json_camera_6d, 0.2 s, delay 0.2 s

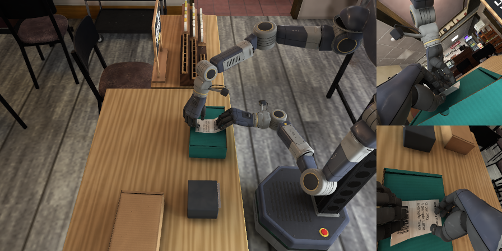R 49 -17 1262, 17 50 85, -60 74 -32, 22, tips 15 27 125, 21 65 125, 4 65 125, -12 67 122, -28 69 109. L 135 -13 1251, -78 39 49, 62 52 58, 0, tips 15 -39 124, 20 -52 125, 4 -53 125, -12 -49 121, -28 -49 109. Base. Camera 1843, 0 -65 -76
{"right": {"position": [0.049, -0.017, 1.262], "rotation": [0.784, 0.451, -0.426, -0.597, 0.736, -0.319], "gripper": 0.022, "thumb": [0.015, 0.027, 0.125], "index": [0.021, 0.065, 0.125], "middle": [0.004, 0.065, 0.125], "ring": [-0.012, 0.067, 0.122], "little": [-0.028, 0.069, 0.109]}, "left": {"position": [0.135, -0.013, 1.251], "rotation": [0.030, -0.763, 0.646, 0.625, 0.519, 0.584], "gripper": 0.000, "thumb": [0.015, -0.039, 0.124], "index": [0.020, -0.052, 0.125], "middle": [0.004, -0.053, 0.125], "ring": [-0.012, -0.049, 0.121], "little": [-0.028, -0.049, 0.109]}, "base": [0.000, 0.000, 0.000]}

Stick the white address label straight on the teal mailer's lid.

{"right": {"position": [0.050, -0.016, 1.266], "rotation": [0.784, 0.451, -0.426, -0.595, 0.741, -0.312], "gripper": 0.027, "thumb": [0.015, 0.028, 0.125], "index": [0.021, 0.070, 0.126], "middle": [0.004, 0.068, 0.126], "ring": [-0.012, 0.067, 0.122], "little": [-0.028, 0.069, 0.109]}, "left": {"position": [0.135, -0.013, 1.251], "rotation": [0.029, -0.763, 0.645, 0.625, 0.518, 0.584], "gripper": 0.016, "thumb": [0.014, -0.029, 0.123], "index": [0.020, -0.061, 0.125], "middle": [0.004, -0.061, 0.125], "ring": [-0.012, -0.061, 0.121], "little": [-0.028, -0.063, 0.109]}, "base": [0.000, 0.000, 0.000]}
